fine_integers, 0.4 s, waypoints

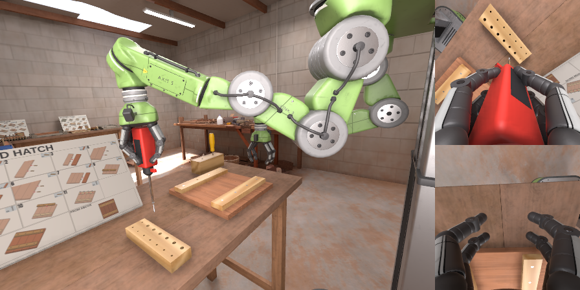R 461 -129 73, 0 0 -100, -100 2 0, 63, tips 19 -39 146, 18 40 146, -18 39 146, -18 -39 146. L 483 452 227, -2 -4 -100, 69 72 -4, 17, tips 22 15 144, 18 -18 145, -18 -16 145, -18 18 145. Base. Camera -10 708 364, 65 -73 -21, -75 -66 -6
46109,-12894,7328,22038,-22377,-43,6320,1871,-3941,14593,1842,3979,14597,-1842,3940,14616,-1842,-3944,14636,48321,45152,22652,-11645,-29153,735,1729,2188,1537,14408,1842,-1791,14502,-1842,-1564,14485,-1842,1760,14472,0,0,0

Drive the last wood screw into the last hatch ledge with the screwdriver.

46098,-12948,7320,22044,-22383,-56,6356,1870,-3953,14594,1842,4008,14600,-1842,4001,14614,-1842,-4026,14631,54502,31479,23244,-11646,-29156,778,296,1904,-1330,12817,1742,2612,11692,-1942,2687,11590,-1942,-2443,11773,13,3,1
